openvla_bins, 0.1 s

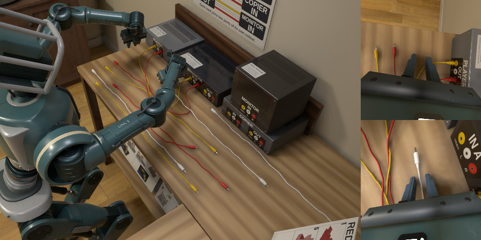R -65 -176 1492, -25 26 93, 88 -33 33, 23. L -234 -365 1552, -24 26 94, 88 -35 32, 23. Base. Camera 993, 2 -68 -73

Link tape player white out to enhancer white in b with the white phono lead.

128 128 127 128 128 128 53 128 128 128 128 128 128 53 128 128 128
